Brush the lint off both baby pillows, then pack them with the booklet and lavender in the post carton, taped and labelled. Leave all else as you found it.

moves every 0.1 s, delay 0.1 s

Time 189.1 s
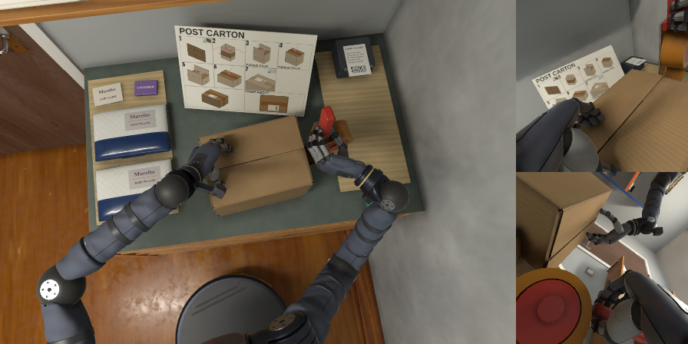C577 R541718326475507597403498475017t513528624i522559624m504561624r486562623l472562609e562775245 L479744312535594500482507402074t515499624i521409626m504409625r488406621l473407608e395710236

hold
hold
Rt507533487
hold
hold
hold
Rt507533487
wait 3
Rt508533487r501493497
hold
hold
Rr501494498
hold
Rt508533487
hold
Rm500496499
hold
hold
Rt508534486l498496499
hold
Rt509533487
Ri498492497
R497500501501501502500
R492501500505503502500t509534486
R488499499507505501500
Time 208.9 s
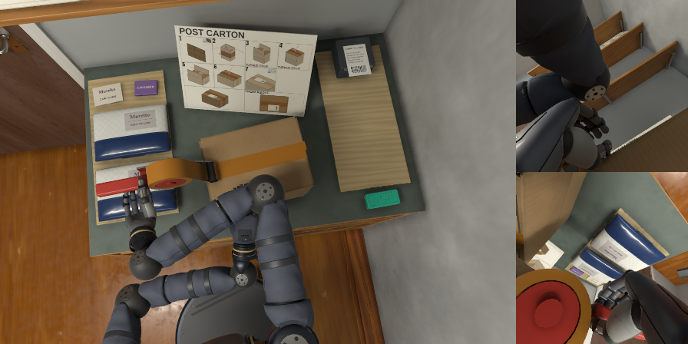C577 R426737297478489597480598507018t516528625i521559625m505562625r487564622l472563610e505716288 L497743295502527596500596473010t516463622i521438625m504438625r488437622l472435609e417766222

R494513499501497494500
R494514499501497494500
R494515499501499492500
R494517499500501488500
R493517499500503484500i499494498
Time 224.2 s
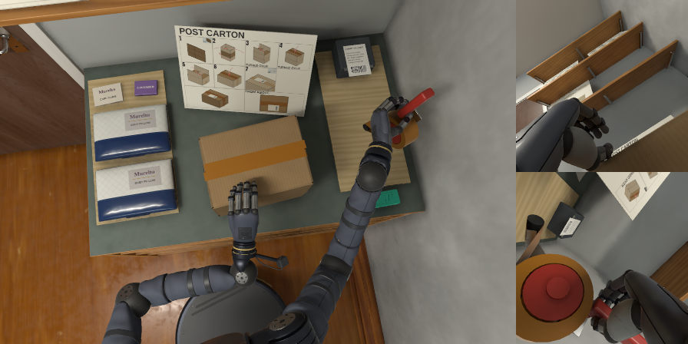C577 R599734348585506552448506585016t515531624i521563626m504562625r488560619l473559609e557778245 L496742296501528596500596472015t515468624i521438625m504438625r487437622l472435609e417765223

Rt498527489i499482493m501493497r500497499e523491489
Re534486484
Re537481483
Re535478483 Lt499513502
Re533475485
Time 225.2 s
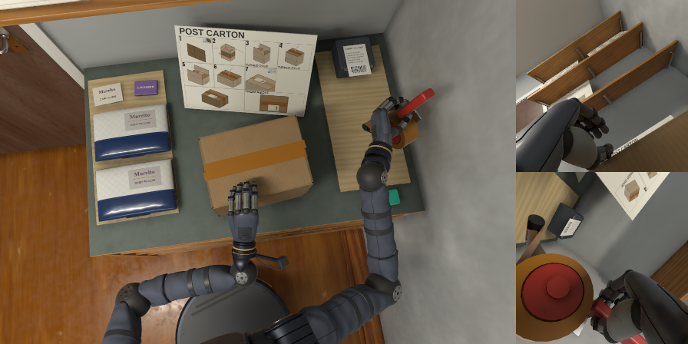C577 R599735348585507552448506585016t515531624i520563626m505562624r488560619l473559609e586758231 L496742296502528596500596472015t515468625i521438625m504438625r487437622l472435609e417765223

Lt499513501
R499499500e504493499
hold
hold
hold
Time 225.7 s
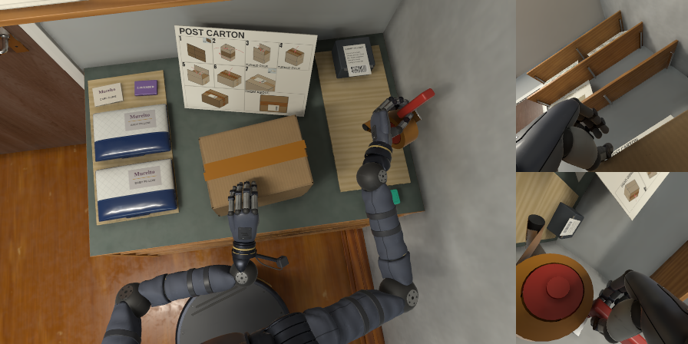C577 R599735348585507552448506585016t515531624i520563626m505562624r488560619l473559609e591750229 L496742296501528596500596472015t515468624i521438625m504438625r487437622l472435609e417765223

hold
R504507501500505502500
R510515501500510505500 Lt498513502
R514521501501513508500
R515522501503514510500 Lt498512501
R514523501505515510500
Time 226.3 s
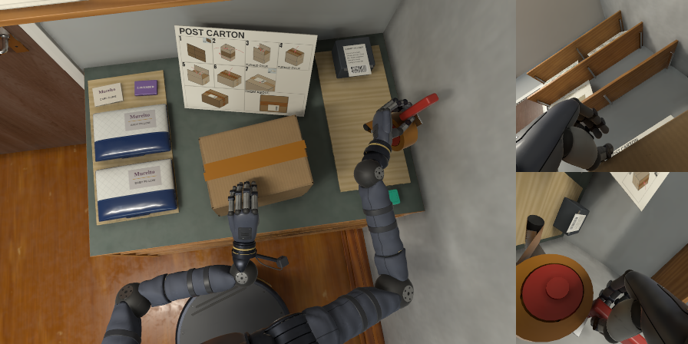C577 R603741347590513541459502591016t515531624i520563626m505562624r488560619l473559609e589753232 L496742296501528596500596472015t515468624i521438625m504438625r487437622l472435609e417765223

R513524500505515510500 Lt499512501
R511525499505514510500
R511525499505514510500
R511525499505514511500t499527489i500482493m500494498 Lt499512502
R510524498505515511500
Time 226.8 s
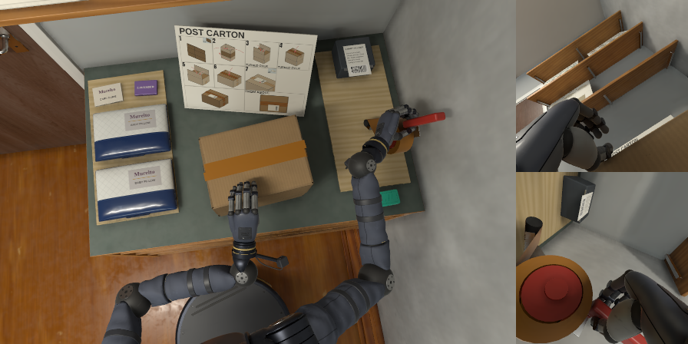C577 R611755346594529517486487598016t515531624i520563625m505562624r488560619l473559609e580762238 L496742296501528596500596472015t515468624i521438625m504438625r487437622l472435609e417765223

R509520496506515513500
R507515495508514514500e486508511
R506512493509515515500e487507510
R505513492510515516500
R502513493510515517500
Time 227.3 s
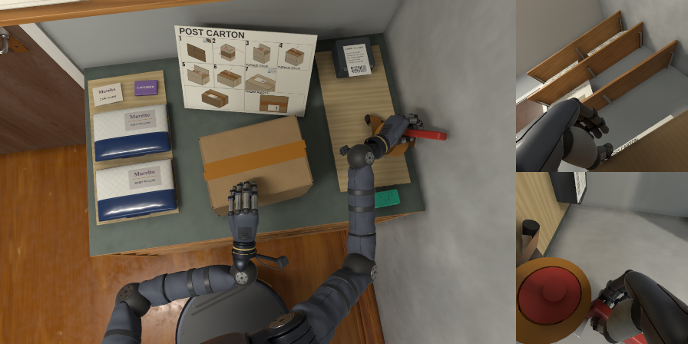C577 R616767343586551496519475595016t515531624i521563625m505562624r488560619l473559609e571768245 L496742296501528596500596472015t515468624i521438625m504438625r487437622l472435609e417766223

R501514494510515517500 Lt499512501
R499515494510515516500
R496517494510515516500 Lt499513501
R494517496510514517500t500528488r500498500
R493517497510514517500
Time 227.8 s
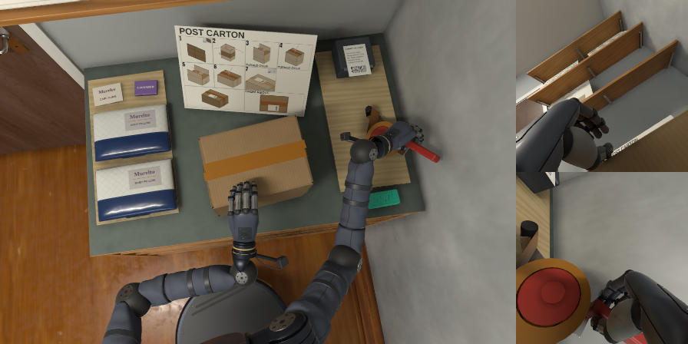C577 R616776339563576487553469579016t515531624i521562625m505562624r488560619l473559609e562772250 L496742296501528596500596472014t515468624i521438625m504438625r487437622l472435609e417766223

R490518498510515517500
R488518499510515516500
R486517501510515516500
R485518502510515517500t501528489l498500500 Lt498512502
R483518503510515517500
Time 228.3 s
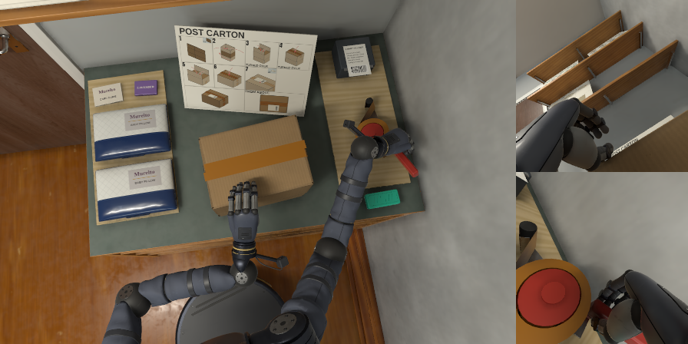C577 R609787338533594491581477554016t514531624i521562625m505562624r488561620l473559609e552774256 L496742296501528596500596472015t515468624i521438625m504438625r487437622l472435609e417766223

R482517505510515516500
R480516507510515516500
R481515507510514515500t502528489r501497499l501498500
R488509505506508509500
R495503502
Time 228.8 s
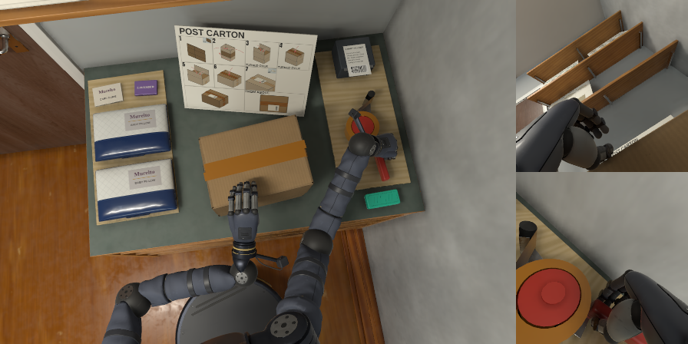C577 R598797341502600505596497526016t514531624i521562625m505562624r488561620l471559609e542773261 L496742296501528596500596472015t515468625i521438625m504438625r487437622l472435609e417766223

R499500500500500501500 Lt498512501
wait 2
Lt498513501
hold
Rt502528489l501500500
hold
Rt501519494i500489496m500496499r500498499 Lt498514501
Rt500504499i500497499m500499500r500499500
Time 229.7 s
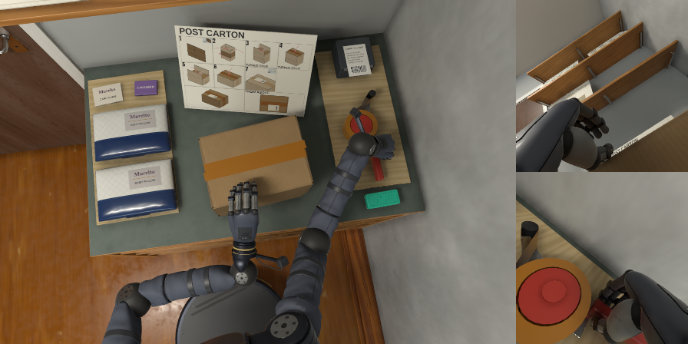C577 R597798342498600506597500524016t515531624i521562625m505562624r488560620l473559609e542773262 L496742296501528596500596472015t515468624i521438625m504438625r487437622l472435609e417766223

Rt500499500i500501500m500501500r500501500l499501500
Rt500498500i500502500m500502500r500503500l499502500
Rt500497500i500503500m500504500r500504500l499504500
Rt500495500i500505500m500506500r500506500l500507500
Rt500488500i500512500m500512500r500512501l500513501 Lt498513501
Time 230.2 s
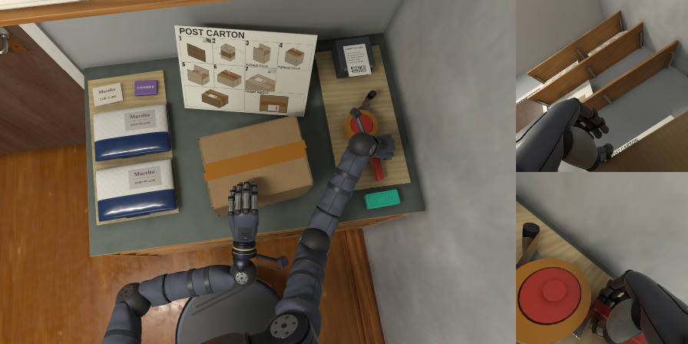C577 R597798342498600506597500524023t515527624i521566625m505565625r488564620l472562609e542773262 L496742296502528596500596472015t515469624i521438625m504438625r487437622l472435609e418766223

Rt500491500i500510500l500512501
Ri500506500r499508501l501512500
Rm499502501 Lt498512502
hold
hold
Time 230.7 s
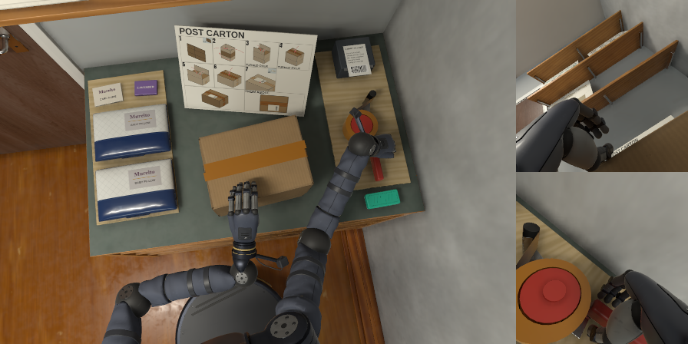C577 R597798342498600506597500524044t515517624i521576625m504576626r487576621l473579609e542773262 L496742296502528596500596472016t515469624i521438625m504438625r487437622l472435609e418766223

Lt498511501
hold
hold
hold
hold
R500501501
R501501501
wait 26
Lt497513501
hold
hold
hold
Lt498512502
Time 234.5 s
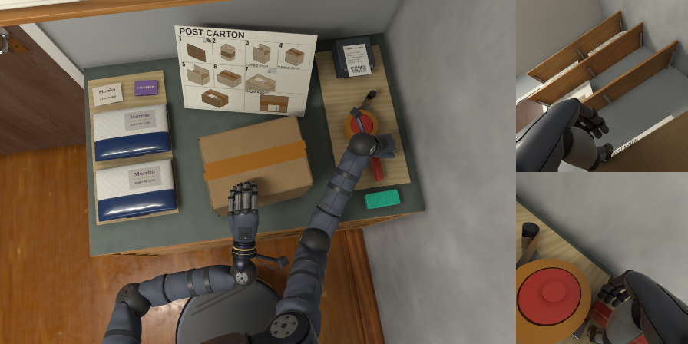C577 R597798342498600506597500524044t515517624i521576625m504576626r487576621l473579609e542773262 L496742296501528596500596472015t515468625i521438625m504438625r487437622l472435609e418766223

hold
hold
Lt498511501
hold
hold
Lt498512501
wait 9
R499479500501499500500 L484494497492500500500t498520500i500493500m500493500r500493500l500493500e486497501
R498459500501497500500t500501500i500499500m500499500l500499500 L469485494484500500500t498528499i500487500m500487500r500490500l500489500e473490505
R493458498502487499500 L464481492483501497500t499526498r500490500l501489500e467480510
R487470496503475498500 L467484493484503492500t500513499r500493500l500493500e467475511
R485481495504465498500 L473490497486505486500t501499500r500496500e466478506
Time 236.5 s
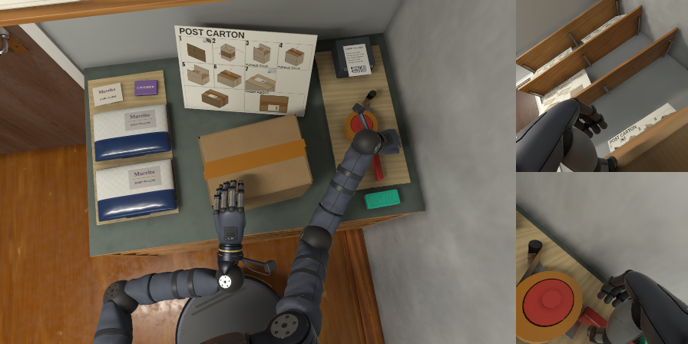C577 R596785342498600508594499533043t515518624i521575625m504575626r487576621l473578609e543771263 L486738293503545589502589455049t514491624i521427625m504427625r487428622l472425610e408761225

R483487495505459498500 L478496501487507481500t501488501e465483501
R482490494506457498500 L479500503488508478500t501487501e464487496
R481490494506456498500 L478502503488508476500e467497489
R481489494506456498500 L478503503488507475500e472508483
R482489494506456499500 L478504504488507476500
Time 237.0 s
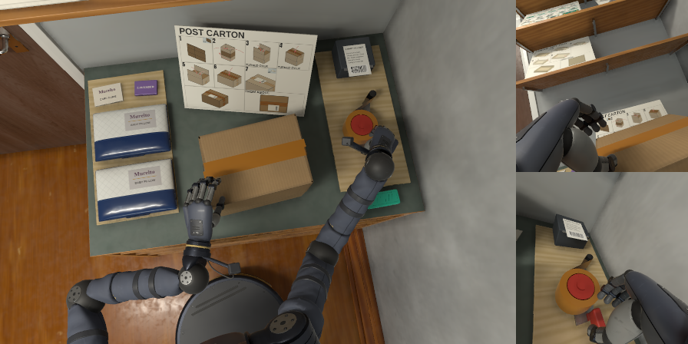C577 R586777339494599515547490588042t515518624i521575625m504575626r487576621l473578609e549778253 L474736293533559574523571433043t515483624i521425625m504425625r487424622l472422610e389753224

R482489495506456499500 L479504504488508476500t500499500
R482490496506456499500 L479505504489508475500
R482490495506456499500 L479505504489508475500
R482489495506457499500 L479505504488508476500
R482489496505459499500 L479505504488508476500
